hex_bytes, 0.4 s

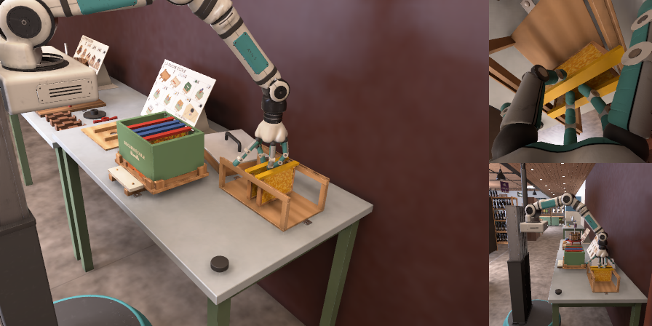R 115 587 1152, 0 100 0, 65 0 -76, 30, tips 0 -23 147, 112 -37 129, 13 18 147, -14 18 147, -113 -37 129. Base. Camera 718, 3 46 89, 100 -6 0

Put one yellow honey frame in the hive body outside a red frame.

8007FB80A800800800E0580084C7FF8008008007D47D38008367C5801800800800800800800
